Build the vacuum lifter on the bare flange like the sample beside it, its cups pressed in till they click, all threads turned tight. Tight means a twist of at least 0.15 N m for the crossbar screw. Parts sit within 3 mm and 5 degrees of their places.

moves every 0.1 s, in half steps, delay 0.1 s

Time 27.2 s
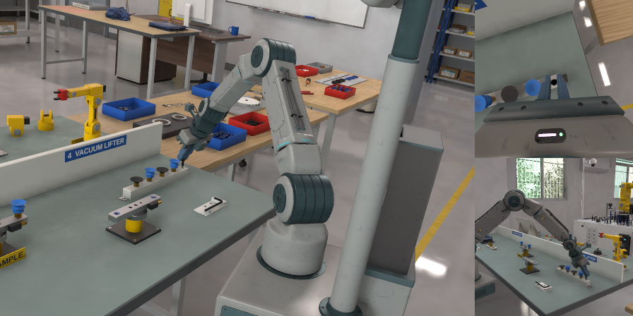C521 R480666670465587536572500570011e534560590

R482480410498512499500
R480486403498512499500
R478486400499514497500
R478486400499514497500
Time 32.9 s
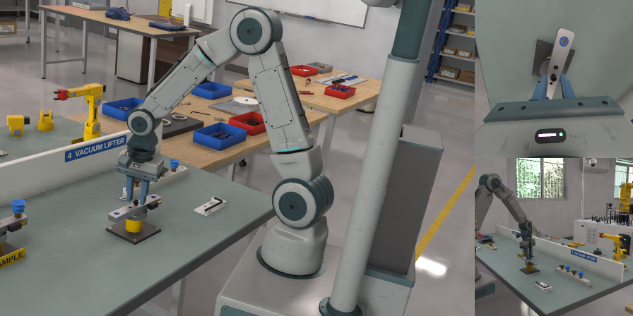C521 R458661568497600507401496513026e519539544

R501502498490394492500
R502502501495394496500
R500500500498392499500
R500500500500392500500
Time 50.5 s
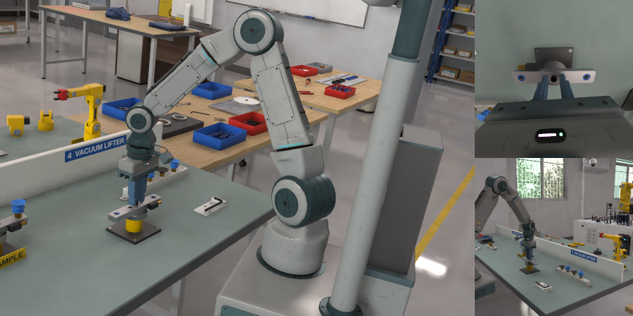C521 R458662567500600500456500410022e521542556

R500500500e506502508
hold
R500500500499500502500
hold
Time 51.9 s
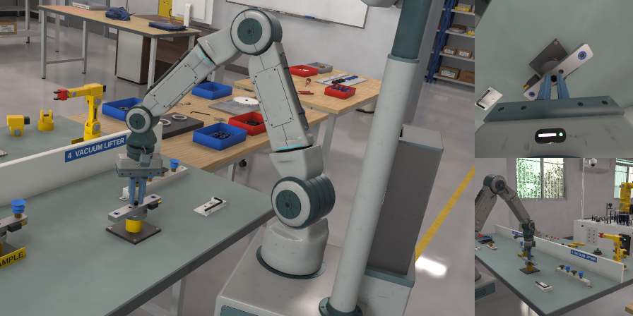C521 R458662567500600500403500474012e519541551

R502500501500604500500
R502500501500604500500
R502500501499604502500
R502500501499604502500
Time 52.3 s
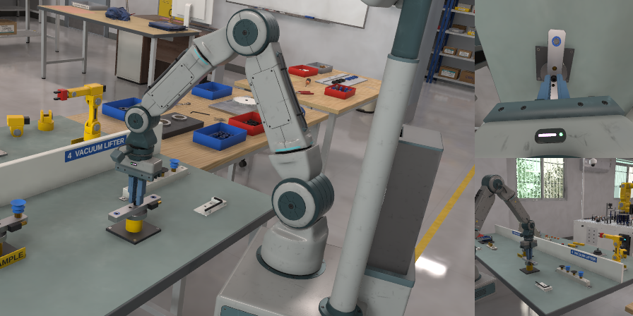C521 R458662567500600500414500551012e517541546

R502500501500604500500
R502500501500604500500
R502500501498604499500
R502500501498604499500
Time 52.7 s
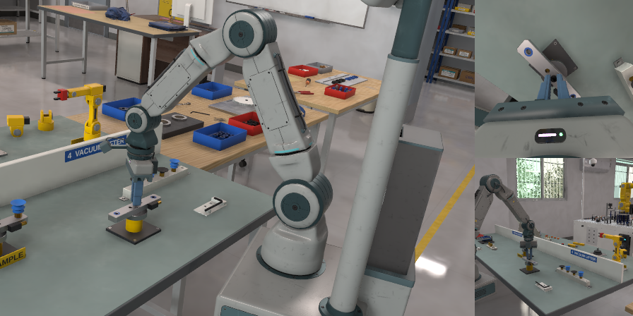C521 R458662567499600500475500597012e515540541

R502500501500604500500
R502500501500604500500
R502500501498604499500
R502500501498604499500
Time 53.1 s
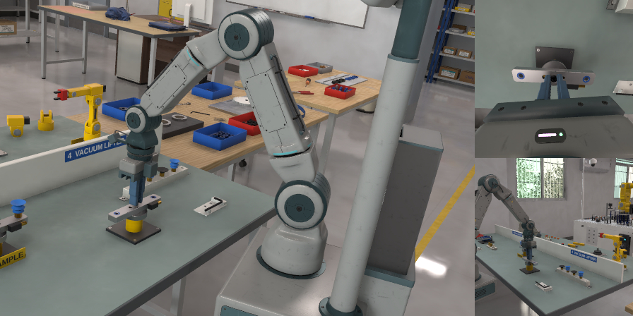C521 R458662567499600500551500586012e513541536

R502500501500604500500
R502500501500604500500
R502500501500604500500
R502500501500604500500e483508467
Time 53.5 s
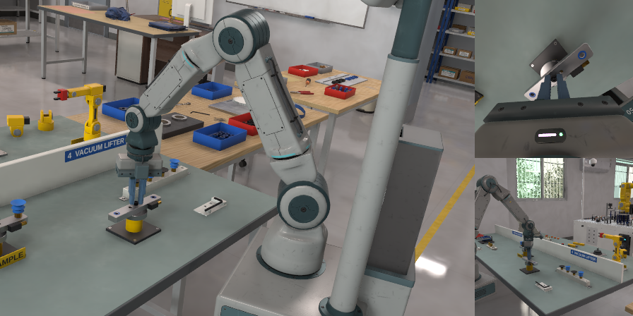C521 R458662567499600500597501524012e510541531

R502500501500604500500
R502500501500604500500
R502500501500604500500
R502500501500604500500
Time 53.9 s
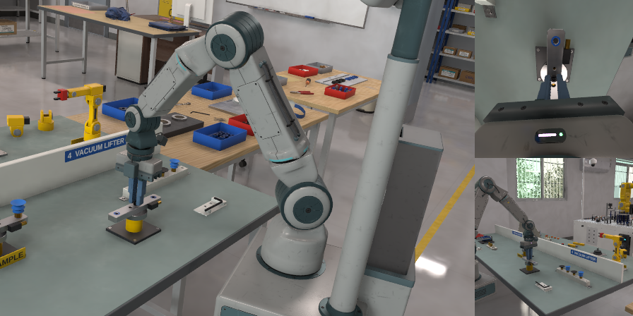C521 R458662567499600500585501448012e507543524

R502500501500604500500
R502500501500604500500
R502500501500604500500
R502500501500604500500
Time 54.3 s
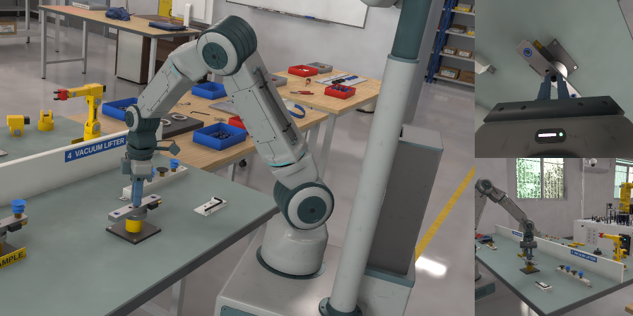C521 R458662567499600500523500403012e503546518

R502500501500604500500
R502500501500604500500
R502500501500596500500
R501500503500562500500
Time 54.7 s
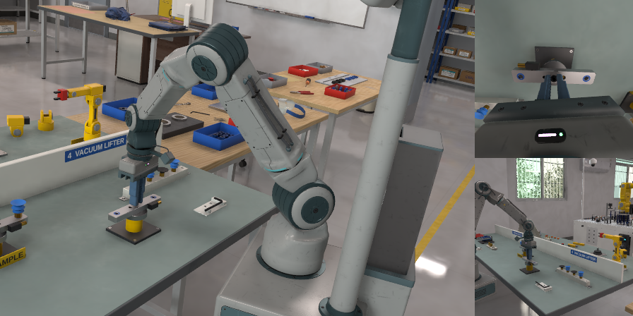C521 R458662567499600500447499415012e499550510

R501500503501526498510
Re491508489
R500500500500502500500
Re496506492
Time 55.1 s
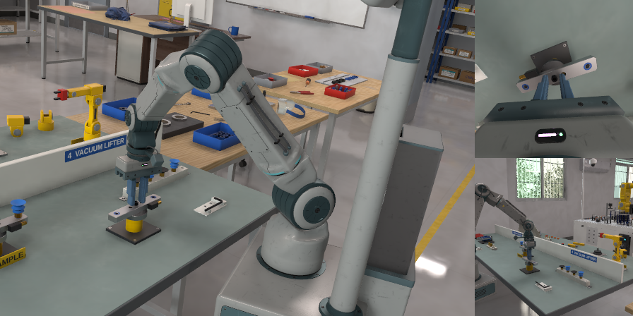C521 R458662567500600500425500434022e496552506

hold
R500500500
hold
hold
hold
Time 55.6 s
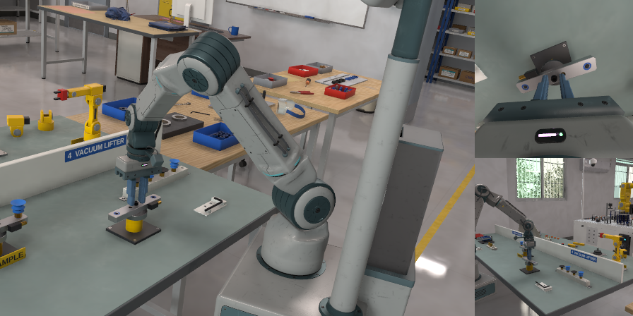C521 R458662567500600500424500435022e496553505

R500500500500456500500
R502500501500412500500
R501500503500396500500
R500500500500396500500
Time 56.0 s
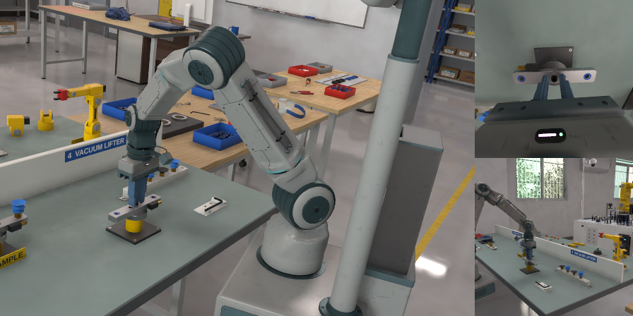C521 R459662567500600500458500409022e498550509

R498500499500396500500
R500498500500396500500
R500498500500396500500
R500500500500396500500
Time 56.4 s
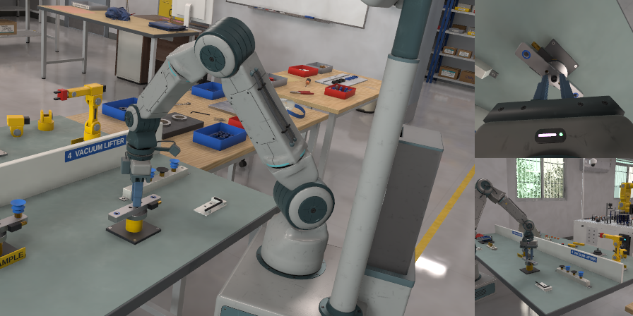C521 R458662567499600500535500406022e503546517

R500500500500396500500
R500500500500396500500
R502500501500396500500
R500500500500396500500
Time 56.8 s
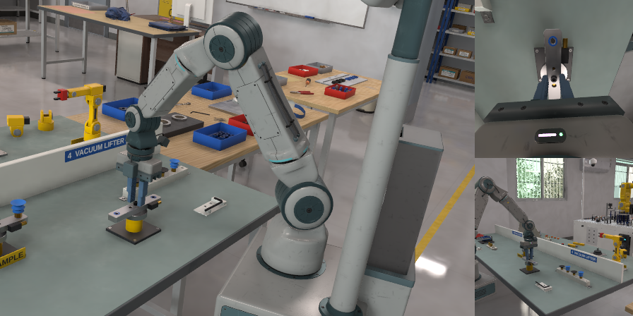C521 R458662567499600500591501459022e506543524

R500500500500396500500
R500500500500396500500
R500500500500396500500
R500500500500396500500
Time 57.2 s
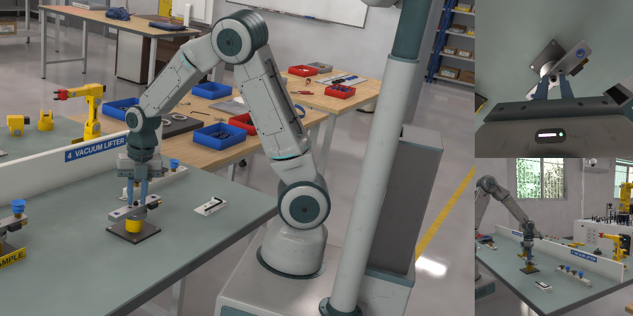C521 R458662567499600500593501536022e510542530

R500500500500396500500
R500500500502398501500
R500498500502398501500
R500498500501396498500
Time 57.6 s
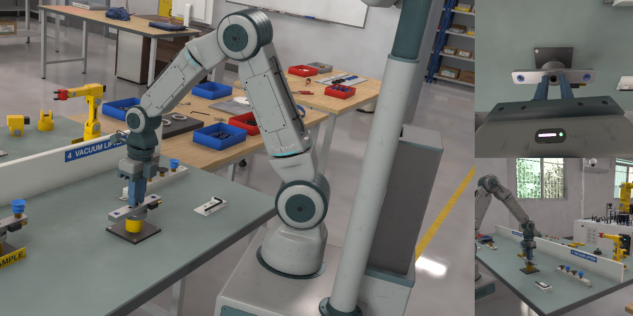C521 R458662567499600500541500591022e512541536

R500500500501396498500
R500502500500396500500
R500500500500396500500e507500517
R502498501500396500500
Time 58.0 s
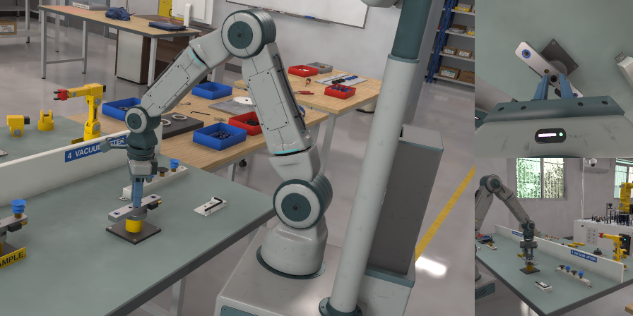C521 R458662567499600500464500593022e515541541

R501500498500396500500
R500500500500396500500
R500500500500396500500
R500500500500396500500
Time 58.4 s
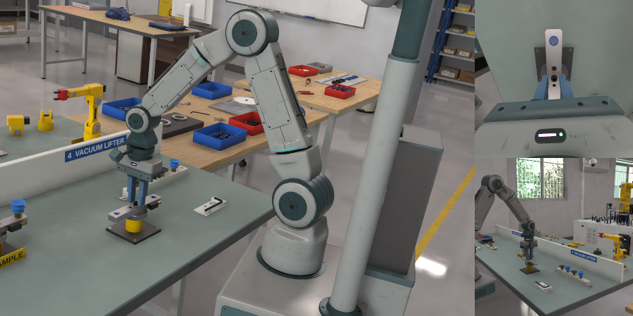C521 R458662567499600500408500540022e517541545

R500500500500396500500
R500500500500396500500
R500500500502396501500
R502500501502396501500
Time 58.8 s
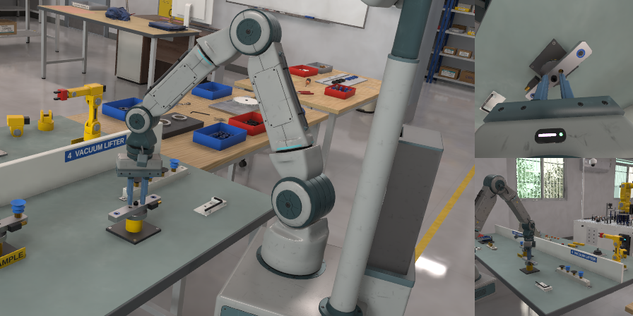C521 R458662567500600500407500463022e519541551

R500500500500396500500
R500500500500402500500
R500500500500438500500
R500500500500476500478
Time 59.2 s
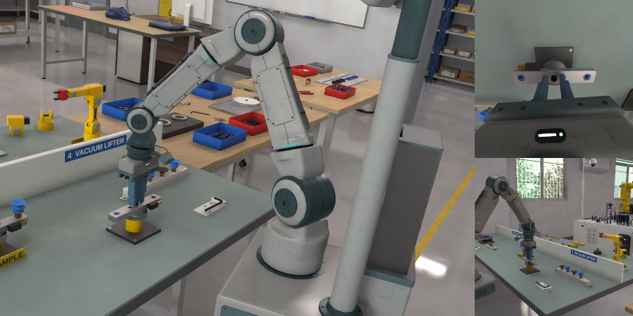C521 R459662567499600500456500410022e521542556

R500500500500494500500
R500500500500498500500
hold
hold
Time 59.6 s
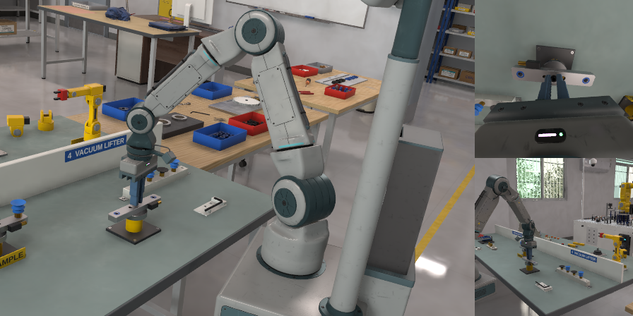C521 R458662567499600500462500408010e522543557

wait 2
R500500500500544500500
R500500500500586500500
R500500500500602500500
R502500501500604500500
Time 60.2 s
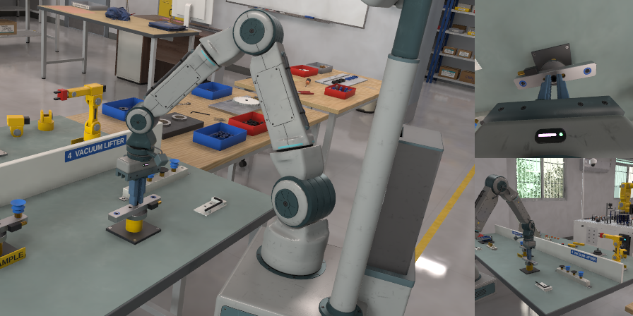C521 R458662567500600500428500431010e521542555

R502500501500604500500
R502500501500602500500
R502500501500602500500
R502500501500604500500
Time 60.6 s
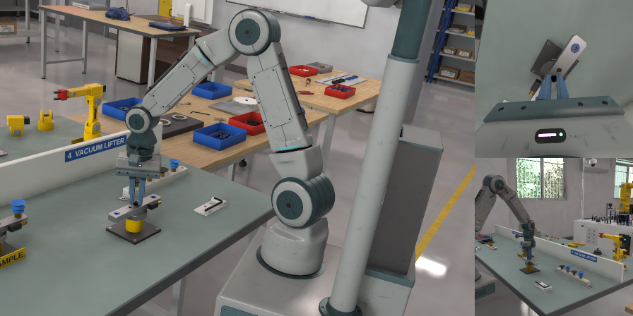C521 R458662567500600500400500502010e518541549

R502500501500604500500
R502500501500604500500
R502500501499602502500
R502500501499602502500
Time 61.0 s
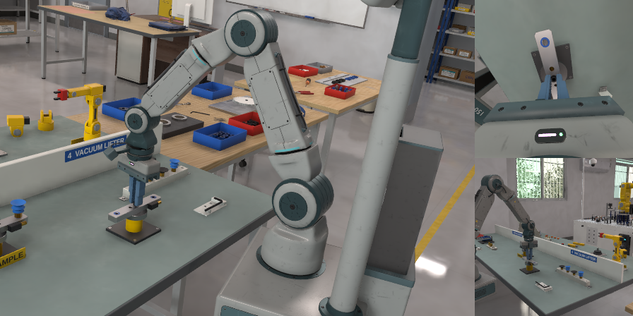C521 R458662567500600500424500565010e516541545

R502500501500604500500
R502500501498604499500
R502500501498602499500
R502500501498602499500
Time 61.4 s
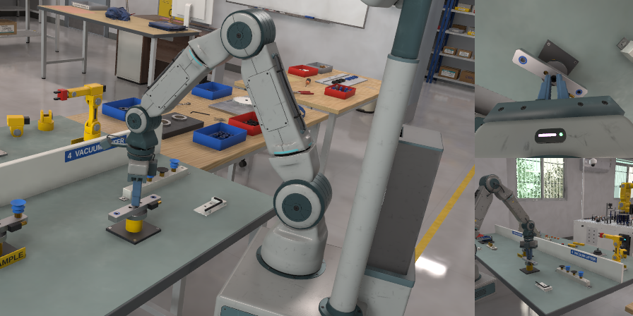C521 R458662567499600500502500600010e514541540

R502500501500604500500
R502500501500604500500
R502500501498604499500
R502500501498604499500
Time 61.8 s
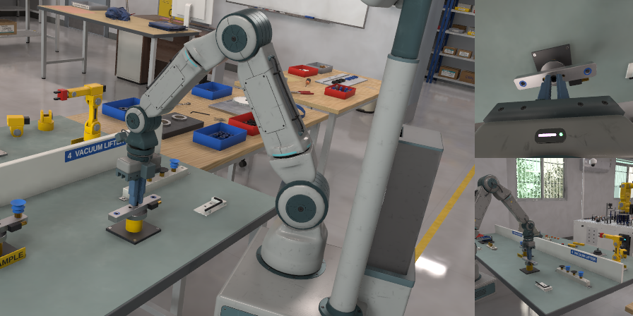C521 R458662567499600500565501576010e512541535

R502500501500602500500
R502500501500602500500
R502500501500604500500
R502500501500604500500
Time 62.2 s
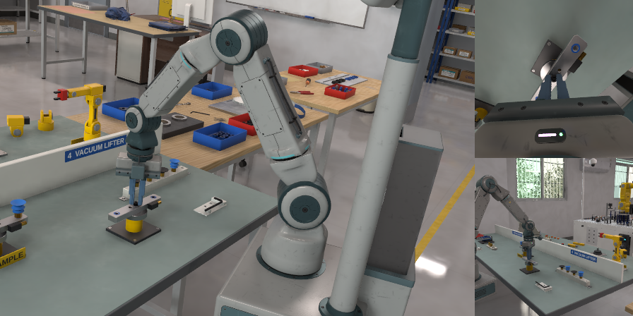C521 R458662567499600500600501508010e509542530

R502500501500602500500
R502500501500602500500e480510466
R502500501500604500500
R500500500500606500500
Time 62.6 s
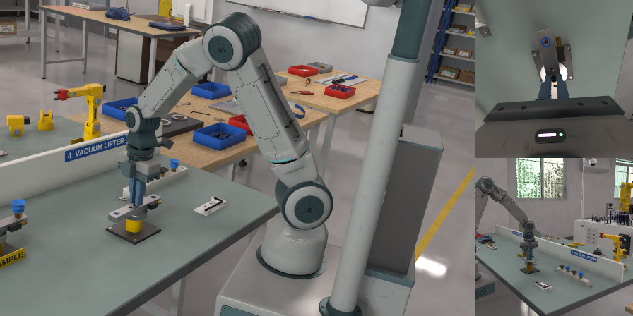C521 R458662567499600500571501429011e506543523

R500500500500606500500
R500500500500606500500
R500500500502604501500
R499500502502596501500
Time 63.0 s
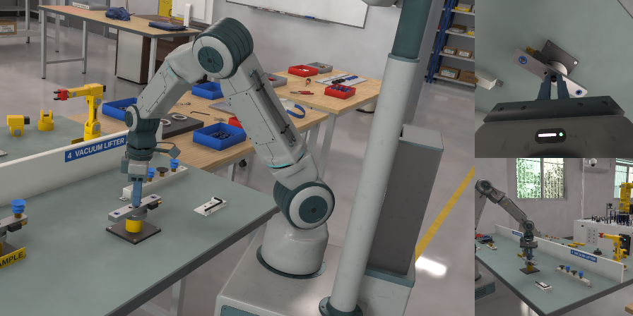C521 R459662567500600500498500400011e502546516

R499502502500564500500
R499502502500530500500
hold
hold
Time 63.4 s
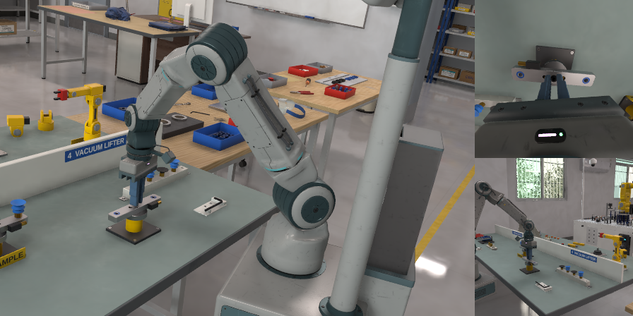C521 R458662567500600500461500408011e499549511

R502502501502548501500
R502502501502586501500
R499500502500566500500
R499500502500528500500
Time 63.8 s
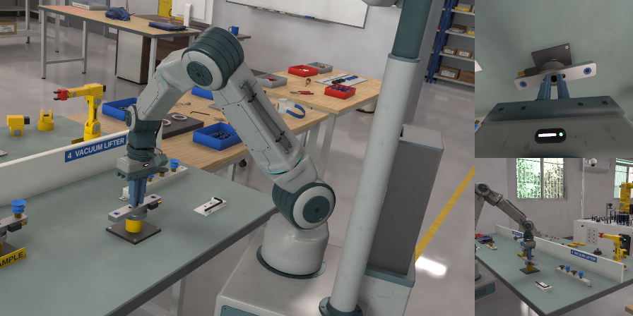C521 R458662567499600500429499429012e497551508

R501500503500508500500
hold
hold
R501500503500500500513
